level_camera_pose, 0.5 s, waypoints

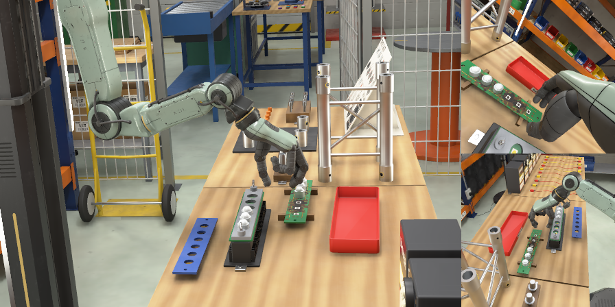R 85 628 1775, -1 100 0, 99 1 -14, 44, tips 19 25 149, 31 88 150, 8 88 150, -14 48 79. Camera 736, -2 30 95, 100 6 0
R521657694499600500599501486044t500500500i500500500m500500500r500500500

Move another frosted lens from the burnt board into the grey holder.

R535666720500600500599500484044r500500499
